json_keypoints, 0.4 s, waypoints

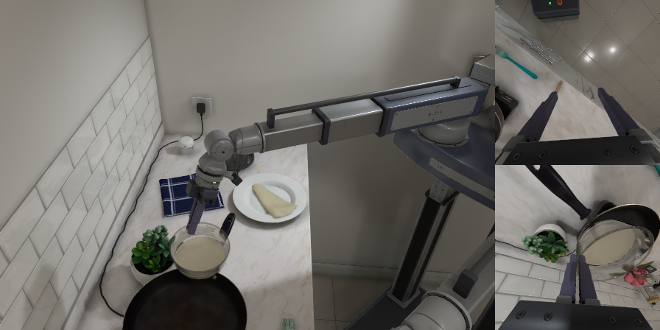R 790 -410 250, 41 -1 -91, 29 95 12, 4. L 794 169 230, 0 0 -100, 0 100 0, 80. Camera 1159 250 1033, -51 -60 -61, -77 64 1
{"right": {"points": [741.7, -408.2, 359.6, 786.7, -421.1, 248.4, 793.9, -398.1, 251.3]}, "left": {"points": [793.9, 169.4, 349.7, 794.0, 219.4, 229.7, 793.9, 119.4, 229.6]}}

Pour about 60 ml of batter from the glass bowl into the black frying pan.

{"right": {"points": [819.0, -403.7, 359.5, 862.0, -428.6, 249.8, 865.9, -408.9, 248.6]}, "left": {"points": [793.6, 169.5, 349.3, 793.9, 219.4, 229.3, 793.8, 119.4, 229.4]}}
